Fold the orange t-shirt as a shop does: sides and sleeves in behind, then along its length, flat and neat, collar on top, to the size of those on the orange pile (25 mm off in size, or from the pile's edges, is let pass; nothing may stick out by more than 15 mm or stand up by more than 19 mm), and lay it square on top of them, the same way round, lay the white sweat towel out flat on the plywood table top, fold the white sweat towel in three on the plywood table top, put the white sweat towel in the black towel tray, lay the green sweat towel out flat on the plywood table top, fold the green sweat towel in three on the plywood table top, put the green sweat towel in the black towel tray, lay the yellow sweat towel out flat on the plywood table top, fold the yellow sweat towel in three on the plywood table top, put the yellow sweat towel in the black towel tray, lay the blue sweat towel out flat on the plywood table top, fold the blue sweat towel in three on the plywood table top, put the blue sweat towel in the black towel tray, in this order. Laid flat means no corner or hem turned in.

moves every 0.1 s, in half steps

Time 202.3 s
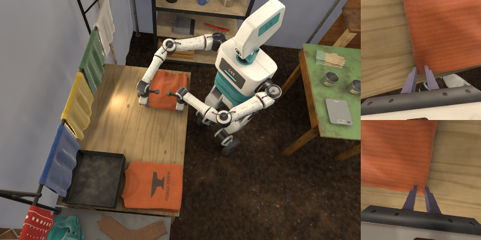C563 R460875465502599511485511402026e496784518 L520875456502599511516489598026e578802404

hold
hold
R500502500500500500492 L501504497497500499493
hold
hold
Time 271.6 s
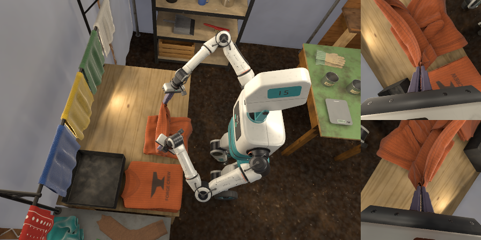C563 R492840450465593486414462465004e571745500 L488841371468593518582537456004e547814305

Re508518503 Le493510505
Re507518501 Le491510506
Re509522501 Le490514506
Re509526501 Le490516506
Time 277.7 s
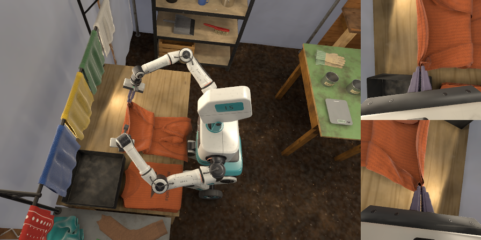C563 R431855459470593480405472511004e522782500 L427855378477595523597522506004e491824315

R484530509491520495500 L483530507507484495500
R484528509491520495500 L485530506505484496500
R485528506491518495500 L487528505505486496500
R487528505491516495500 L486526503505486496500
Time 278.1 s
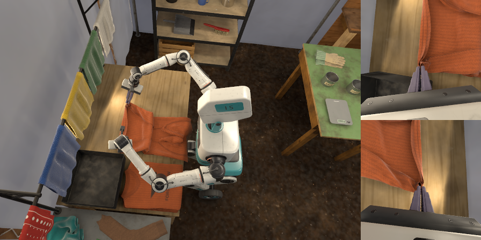C563 R428862461471593478406477526004e518785499 L424862379478594524597518518004e491827317

R490526506493514494500 L489526504505486496500
R490524506494514496500 L491526504505488496500
R491522506494512496500 L493522503504490499500
R493518503495510498500 L494518500504492499500
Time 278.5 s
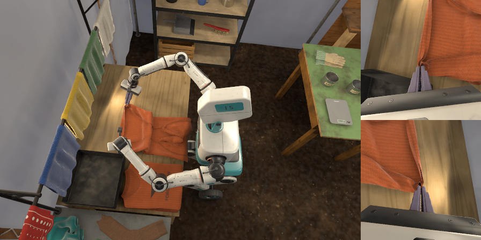C563 R426867462472593476409482536004e516788498 L422867379478594525595516527004e491830318

R496512501497506499500 L496512500
hold
hold
hold
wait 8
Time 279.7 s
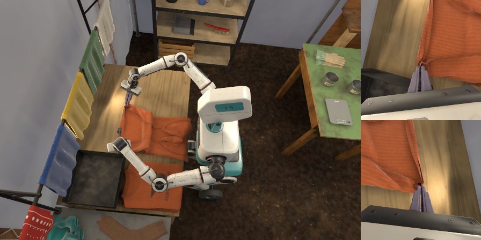C563 R426868462472593476409482538004e515789498 L421868379478594526595515528004e491830318

hold
R499500496497506499500 L499500503501494497500
R496500495495510498500 L497500503503490497500
R495500493495512498500 L495500504505488496500
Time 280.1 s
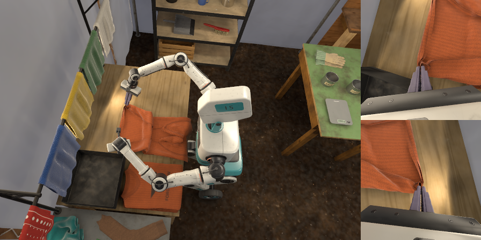C563 R425868461471593475411484542004e515789498 L421868380478594526594513532004e491830318

R495500493497512497500 L496502506505486496500
R494500491495514498500 L496502506505486496500
R494500491495516498500 L496500506505486496500
R494500491495516498500 L497500508505484496500
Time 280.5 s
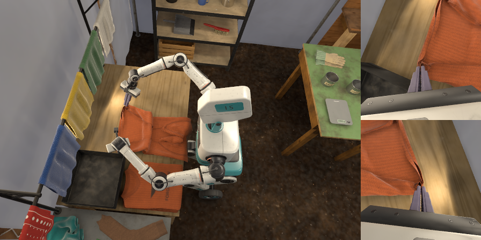C563 R424868459470592475416487552004e514788497 L420868381478594527590509542004e491830320

R494500490492516497500 L495500509507482495500
R494500490492518497500 L495500509506480493500
R494500490492518497500 L496500510506480493500
R495500487492520497500 L496500512507480495500
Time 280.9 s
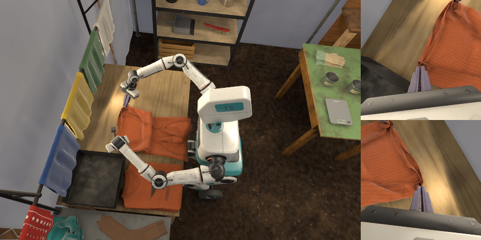C563 R423868457469591474423493563004e514788495 L419868383478594528583503555004e491830322

R495500487492520497500 L496500510507480495500
R494498485494520496500e495500493 L496500512506480493500
R494498485494520496500e497504497 L495498515504480494500
R494498485494520496500e497506499 L495498515504480494500
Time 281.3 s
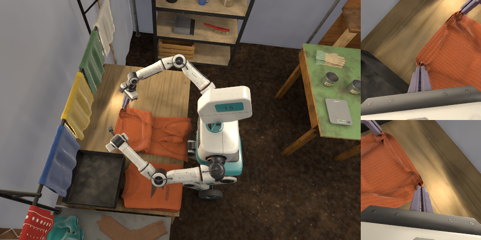C563 R422867454468591474434498575004e513788494 L418868386479593528574497567004e490830325

R496498484492518497500e496506500 L497496514504480494500
R496498484492518497500e496508501 L497496514504480494500
R497498486494518496500e496508500 L498496516505482496500
R497496486495516498500e496506500 L498496516505484496500
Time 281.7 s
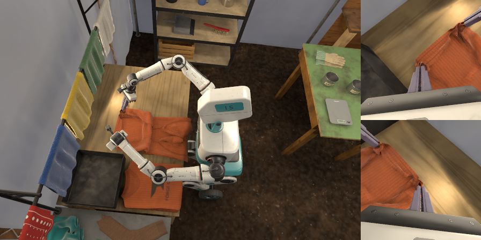C563 R421867451467591474444504583004e512789494 L418867389478593529564491577004e490829328

R497496486495516498500e497504499 L497496514504484494500
R497496488495514498500e497504499 L497496514502484495500
R497498488495514498500e496506500 L499498513503486497500
R499496487495512498500e499506503 L501498513503488497500
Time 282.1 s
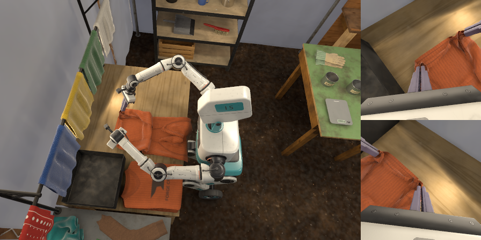C563 R420866448466590474453508588004e511790494 L417866392478593528554487583004e490827331

R499496492497510497500e497504499 L500498511503490497500
R499498496497506499500
hold
L500498500500498500500
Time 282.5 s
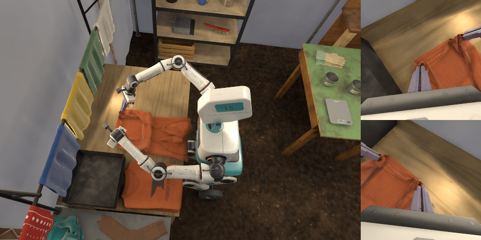C563 R420866447466590474457509590004e511791494 L417866393479593528552486585004e490827333

R500500500
L500500500
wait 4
R500504504500502500500 L499504496
R499506509 L499506492500498500500
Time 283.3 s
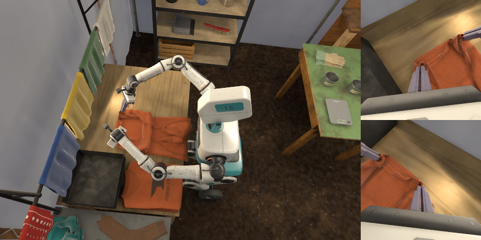C563 R420866447465590474457509590004e511791494 L417866393478593528551486585004e490827333

R500510511501504497500 L499510487500496500500
R501510513501506497500 L498512486497496499500
R499512513502506499500 L497512486497496499500
R499512513502504499500 L497510488499496498500
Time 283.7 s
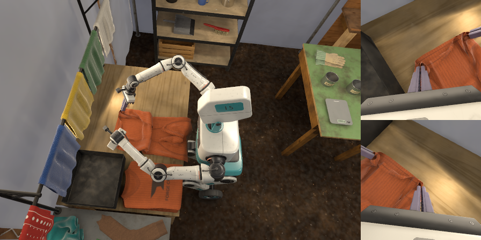C563 R420868450466591476460509591004e511791494 L417868390478594527549487586004e490828331

R500510511502504499500 L499510487500496500500
R500508511 L498508490500496500500
R500504506500502500500 L500504494
hold
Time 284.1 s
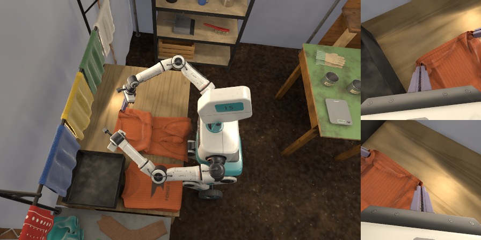C563 R420870452465591477462508592004e511792494 L416870388478594526547487587004e490830329

hold
hold
R498500501500500500512 L500500500497500499512
R498500501500500500521 L500500500497500499521
R500500500502498499500 L498498501498500501500
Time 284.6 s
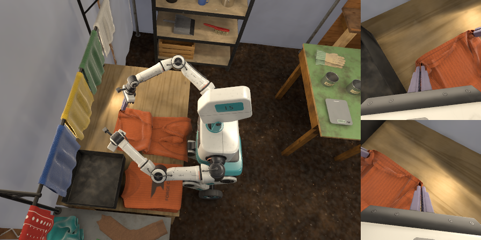C563 R420870452466591477462508592004e511792494 L417870388478594525547488588004e490829330

R500498500503496501522 L500498500499502503522
R502492499501496502500 L502492499500504504500
R503486503501494504500 L503488497500506504500
R504480505503494503500 L503480497498508505500
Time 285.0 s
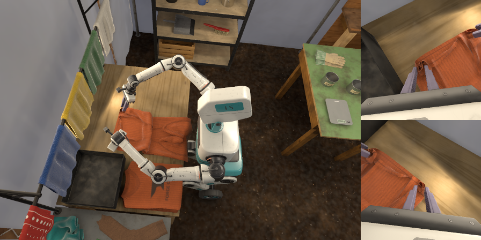C563 R420868452465591477458507591026e512791495 L417869388476594525549490586026e490829328

R504474505503494503503 L506472498498508505503
R509466505503492503500 L507466495498506505500
R509462507503492503500 L508462493498506505500
R509460505501494504500 L508460493500506504500e500494494
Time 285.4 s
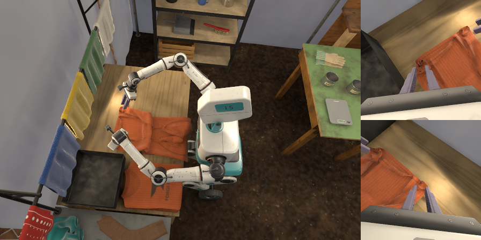C563 R422861454464591478454503589029e514788496 L418862387474593524554493584029e490827326

R509462505501496504500 L508460493500506504500e501492491
R509462505503496503500 L509464494500506504500
R509466505503496501500 L507468495
R506482504 L505482496498502501500
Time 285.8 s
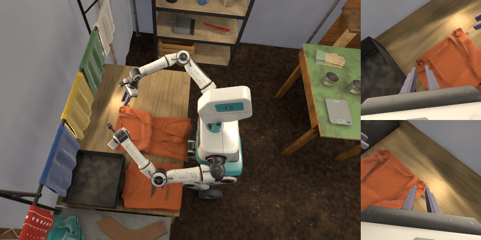C563 R424853455463590478451501587029e518784498 L420854385472592526558495582029e490825324

R501494502
L500500500
hold
hold
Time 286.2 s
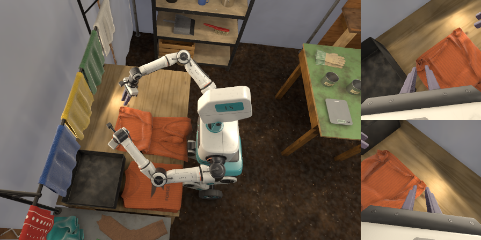C563 R424853455463590478451501587029e518784498 L420853385472593525558496581029e490824324

L500502506501494502500
L503506512501488504500
L503508514501482502500
L503510514501480502500
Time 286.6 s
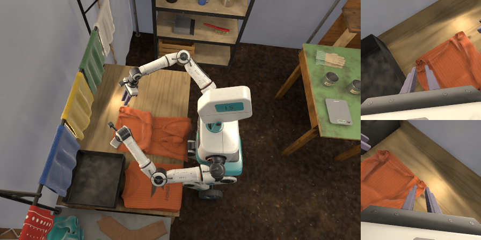C563 R424853455463590478451501587029e518784498 L420854387468592522550496587029e490825324

L503512518501478504500
L502512516500476504500
L502514516500474504500
L502516516501472504500
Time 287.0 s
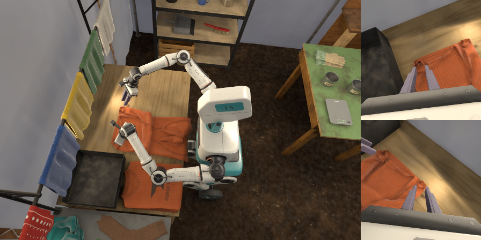C563 R424853455463590478451501587029e518784498 L421857391461591516533497594029e490828327

L502518514501472504500
L500518511500472504500
L499520509500480504500
L498520505501488502500
